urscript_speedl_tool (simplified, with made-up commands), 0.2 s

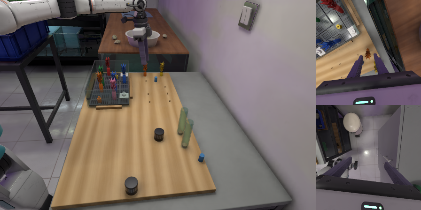R -98 253 -207, 0 100 0, -8 0 -100, 128. L -42 378 899, 14 99 -3, 21 0 98, 42. Base. Camera 486, 4 59 80, 100 -6 0

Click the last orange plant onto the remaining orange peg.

right: speedl(in_tool([0.000, 0.000, 0.000, 0.00, 0.00, 0.00]), a=5)
right: rq_move(0)
left: speedl(in_tool([0.015, -0.003, 0.106, 0.00, 0.00, 0.00]), a=5)
left: rq_move(170)
set_base([0.000, 0.000, 0.00])
